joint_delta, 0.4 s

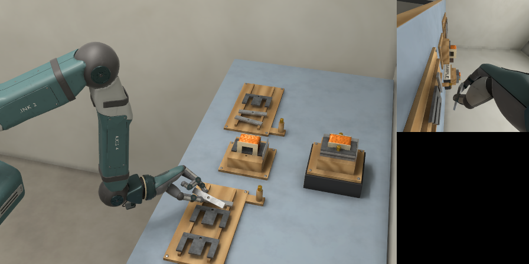R joints 53 63 122 -88 -47, 380 -452 79, 9 -86 -51, 87 -18 46, 2, tips 18 35 124, 16 59 125, 6 45 63. Torso joints 739. Base. Camera -730 -785 1082, 79 24 -57, 29 -96 0

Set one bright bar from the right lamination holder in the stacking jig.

R499501497502498498t500523491i504477490m500500500 B504500500
